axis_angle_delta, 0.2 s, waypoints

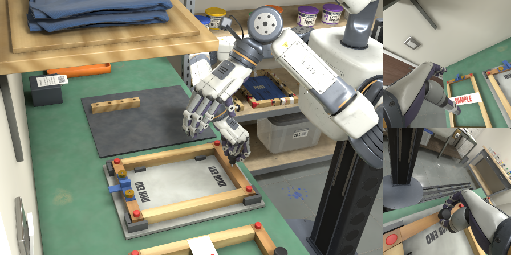R 404 0 87, 0 -1 -100, -66 75 -1, 25, tips 15 25 124, 24 65 125, 7 65 125, -10 42 56, -22 42 51. L 611 255 412, 0 0 -100, -97 -24 0, 96, tips 15 12 123, 21 -106 124, 4 -106 125, -13 -107 122, -28 -104 102. Base. Camera 946 982 924, -31 -77 -56, -94 35 5

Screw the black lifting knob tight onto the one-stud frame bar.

right position: 0.0 0.0 -0.5; gripper: 1.0; thumb: 0.1 1.3 -0.3; index: -0.1 -0.6 -0.2; middle: 0.0 -0.7 -0.3; ring: 0.0 0.0 0.1; little: 0.1 -0.1 0.1
left position: 0.0 0.0 0.0
base: 0.0 0.0 0.0
